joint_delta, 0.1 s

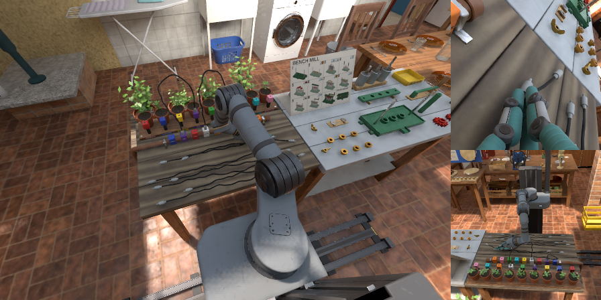R joints 23 -32 75 89 -91 76 -129, 562 -259 21, -7 -87 -50, -3 -50 87, 5. Torso joints 765. Base. Head -17 54. Camera 8 149 789, 56 -17 -81, -29 -96 0

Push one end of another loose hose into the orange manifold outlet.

R507498499504494490507525 B500500500
